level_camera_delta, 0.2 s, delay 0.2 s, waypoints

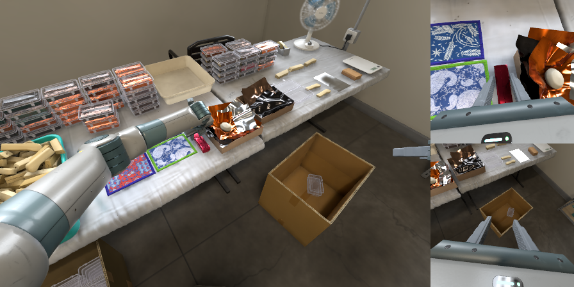R 561 454 364, 7 79 61, 99 0 -11, 62. L -92 706 682, -13 89 44, 85 -13 51, 43. Base. Head 3 48. Camera 739, 0 75 66, 100 0 0

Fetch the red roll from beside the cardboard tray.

R500500500500500500500 L494483496500501499497 B501500500 E503496
